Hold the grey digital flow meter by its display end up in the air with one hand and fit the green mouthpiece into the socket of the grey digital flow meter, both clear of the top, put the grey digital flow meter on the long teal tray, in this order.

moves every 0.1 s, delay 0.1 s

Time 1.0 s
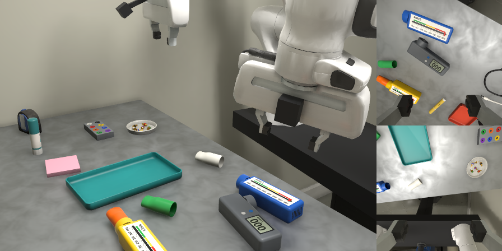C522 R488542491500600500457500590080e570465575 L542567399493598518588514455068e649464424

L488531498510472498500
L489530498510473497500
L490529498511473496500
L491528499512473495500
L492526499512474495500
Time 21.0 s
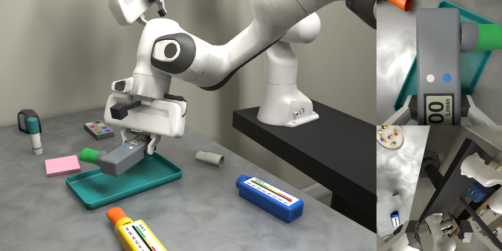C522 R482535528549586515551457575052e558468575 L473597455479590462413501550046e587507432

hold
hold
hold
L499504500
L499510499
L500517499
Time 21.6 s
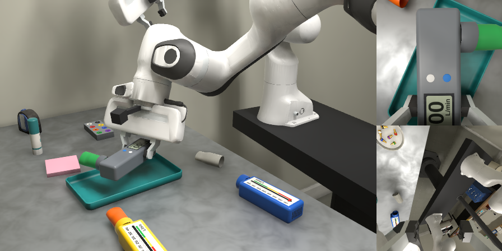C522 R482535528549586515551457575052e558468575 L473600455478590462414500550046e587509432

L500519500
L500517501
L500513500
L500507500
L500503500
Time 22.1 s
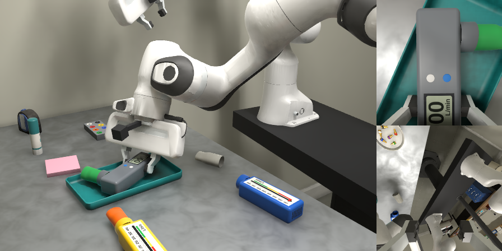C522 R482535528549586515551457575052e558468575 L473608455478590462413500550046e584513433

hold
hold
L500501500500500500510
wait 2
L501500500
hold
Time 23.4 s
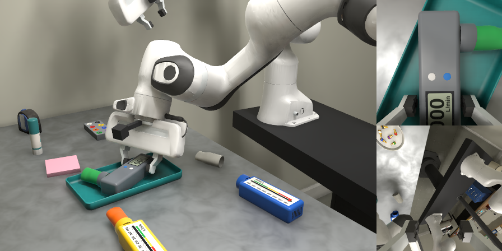C522 R482535528549586515551457575052e558468575 L473607455478590462414500550056e585512433

L503452507
L504453509
L504464507
L503477505
L502490502
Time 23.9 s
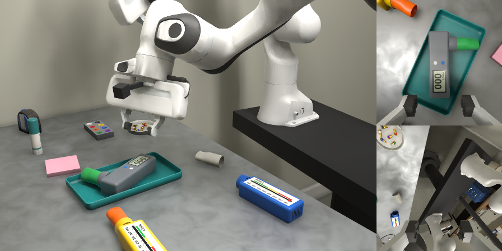C522 R482535528549586515551457575052e558468575 L475585458478590462414500550056e591501433

L500496501
hold
hold
hold
hold
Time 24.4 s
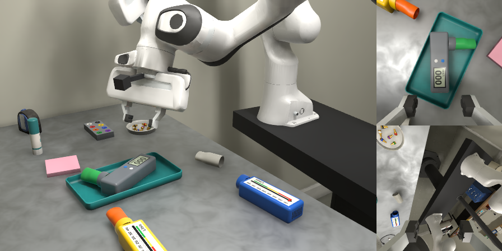C522 R482535528549586515551457575052e558468575 L475582459478590462414500550056e592500433

hold
hold
hold
hold
hold
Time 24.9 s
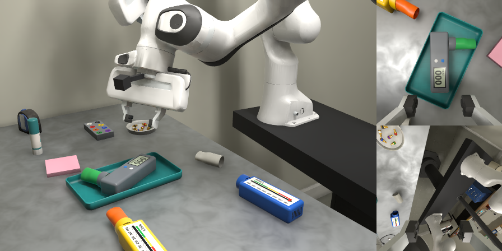C522 R482535528549586515551457575052e558468575 L475582459478590462414500550056e591500433

done
